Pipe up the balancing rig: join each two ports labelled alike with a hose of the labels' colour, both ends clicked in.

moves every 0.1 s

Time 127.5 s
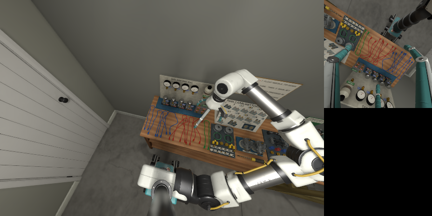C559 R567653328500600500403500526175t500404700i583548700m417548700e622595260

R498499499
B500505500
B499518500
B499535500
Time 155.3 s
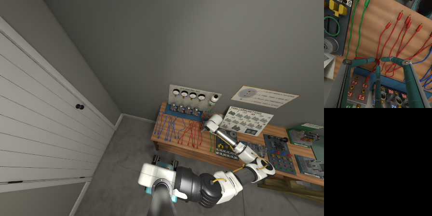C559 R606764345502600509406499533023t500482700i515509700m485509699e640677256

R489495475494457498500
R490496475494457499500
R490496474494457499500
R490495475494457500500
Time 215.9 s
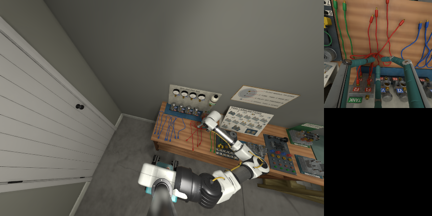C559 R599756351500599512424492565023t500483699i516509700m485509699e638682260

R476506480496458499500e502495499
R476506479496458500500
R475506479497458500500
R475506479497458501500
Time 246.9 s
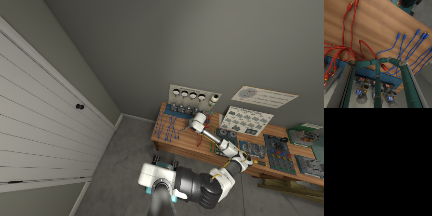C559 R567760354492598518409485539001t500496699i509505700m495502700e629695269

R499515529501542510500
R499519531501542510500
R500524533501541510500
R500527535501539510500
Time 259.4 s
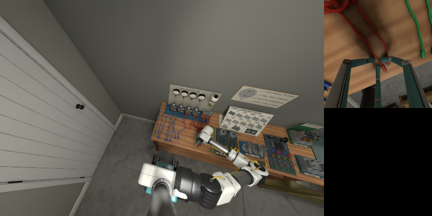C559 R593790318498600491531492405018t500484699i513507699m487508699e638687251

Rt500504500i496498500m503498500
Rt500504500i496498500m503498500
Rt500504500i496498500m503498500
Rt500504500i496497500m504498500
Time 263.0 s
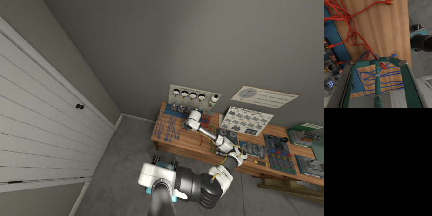C559 R559759349495600506411498455001t500495698i511503700m496501700e624696278

R476499522503544505500
R476499522503544505500
R476499522503544506500
R476499523503543506500
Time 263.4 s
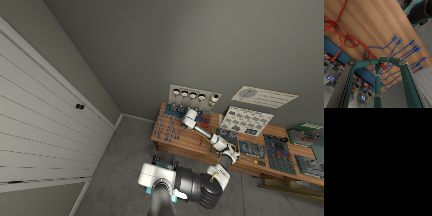C559 R552759357494599512400494501001t500495698i511503700m496501700e617702282

R475500523503543507500
R474503525502543508500
R472507526502543508500
R469513530502543509500
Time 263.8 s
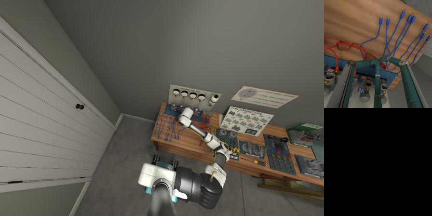C559 R544760365493598517412485546001t500495698i511503700m496501700e608709286

R467517532502543509500
R465522535502543510500e458522513
R465525536502541510500
R469526537502538509500
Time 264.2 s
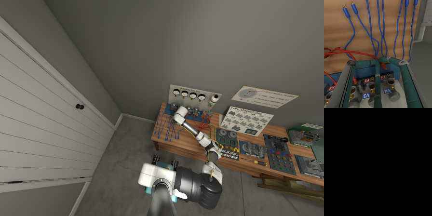C559 R534767376492597522444477580001t500495698i511503700m496501700e595716291

R474526535502533509500
R482525532502528507500
R489524529502522506500
R495521524501515504500
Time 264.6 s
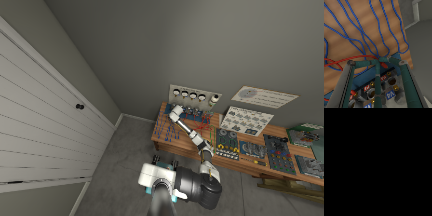C559 R528775388492596526476473593000t500496698i511503700m496501700e583721293

R499517520501510503500
R501512514501506502500
R501507510501504501500
hold
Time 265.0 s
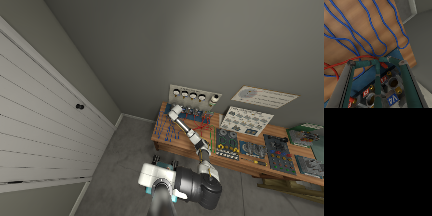C559 R528780393491596527485472595000t500496698i511503700m496501700e580722294

R500501502
hold
hold
hold
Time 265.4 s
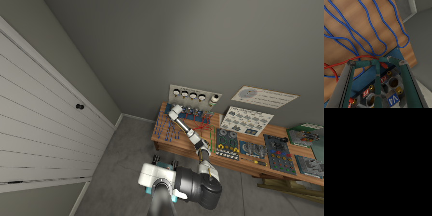C559 R529780394491596528486471595000t500496698i511503700m496501700e579722295

hold
R501497501
R503495504
R506494507
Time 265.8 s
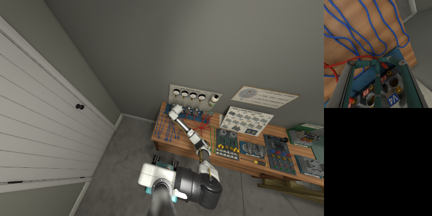C559 R529780394492596528486471595000t500496698i511503700m496501700e579721295

R507493509
R505495508
R503497507
R501501505
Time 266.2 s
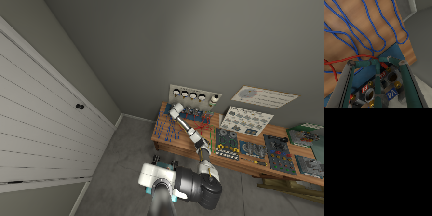C559 R531779397491596528486471595000t500496698i511503700m496501700e580720296

R500502504
R500503503
R500503503
R500503503
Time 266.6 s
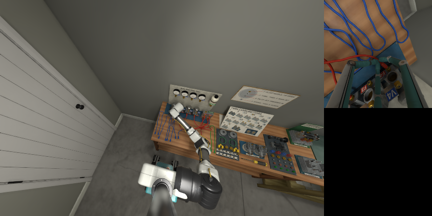C559 R532780398492596528486471595000t500496698i511503700m496501700e579719297

R500502503
R499501504
R498499504
R497497505
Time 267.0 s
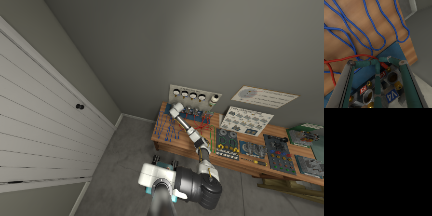C559 R532781400491596527486472595001t500495698i511503700m496501700e578719298

R496496506
R496495506
R497496506
R498496505
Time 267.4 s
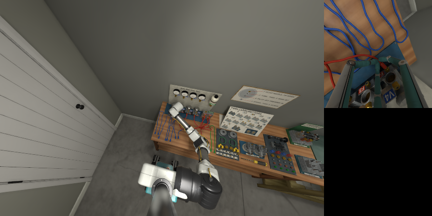C559 R531780401491596527486472595001t500495698i511502700m496500700e577718299

hold
hold
hold
R500497504
R500497505
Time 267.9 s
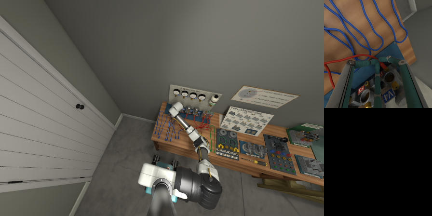C559 R531780401491596527486472595001t500494698i511502700m496500700e577718300

R501497506
R501497506
hold
hold
hold
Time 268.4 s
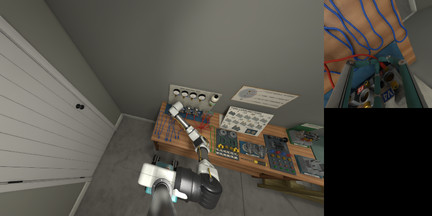C559 R531780402491596527486472595001t500494698i511501700m496499700e577718300

R500498507t500526489i461483480m534483480
R500497510i461483479m535483479
R501497514
R502495518
